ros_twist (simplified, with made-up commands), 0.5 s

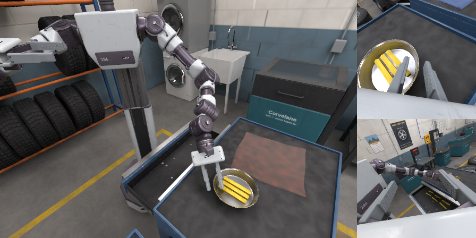R 473 -66 670, -23 97 -9, 97 22 -6, 104. L 684 382 240, 78 10 -62, -14 -94 -33, 34. Camera 998 252 768, -82 4 -58, 8 100 -4

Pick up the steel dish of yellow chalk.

right_twist: {linear: {x: 0.000, y: 0.000, z: 0.000}, angular: {x: 0.00, y: 0.00, z: 0.00}}
right_gripper: {position: 0.104}
left_twist: {linear: {x: 0.005, y: 0.004, z: -0.017}, angular: {x: 0.00, y: 0.00, z: 0.00}}
left_gripper: {position: 0.028}
